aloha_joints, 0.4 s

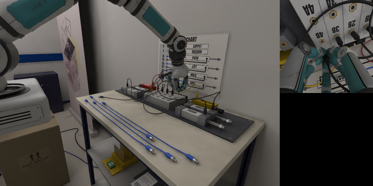R joints 10 45 78 17 39 -42, 775 -76 103, 34 13 -93, 87 32 36, 6, tips 0 -16 144, 11 -4 146, 6 7 143, -5 7 144, -11 -4 145. Torso joints 720. Base. Camera 130 -552 324, 59 75 -30, 79 -62 -1
[0.172, 0.786, 1.368, 0.298, 0.684, -0.729, 0.04, 0.000, -0.016, 0.144, 0.011, -0.004, 0.146, 0.006, 0.007, 0.143, -0.005, 0.007, 0.144, -0.011, -0.004, 0.145, 0.720, 0.000, 0.000, 0.000]

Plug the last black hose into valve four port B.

[0.175, 0.801, 1.400, 0.336, 0.623, -0.771, 0.07, 0.000, 0.001, 0.132, -0.021, 0.007, 0.119, -0.011, -0.015, 0.121, 0.012, -0.017, 0.120, 0.019, 0.006, 0.120, 0.720, 0.000, 0.000, 0.000]
